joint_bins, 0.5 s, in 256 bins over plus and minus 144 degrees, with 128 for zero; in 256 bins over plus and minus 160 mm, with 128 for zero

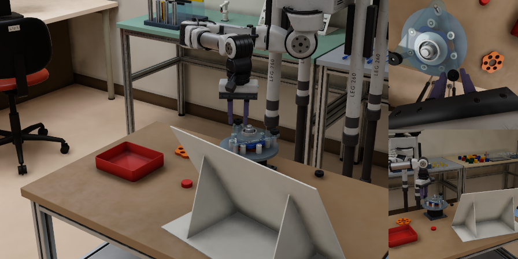R joints 68 91 -80 128 -83 97 -147, 611 -23 918, 0 0 -100, 47 -88 0, 32. Torso joints 599. Base. Camera 2000 778 1591, -75 -52 -40, -56 83 -1

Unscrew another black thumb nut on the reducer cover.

129 132 126 128 130 124 184 75 128 128 128 128
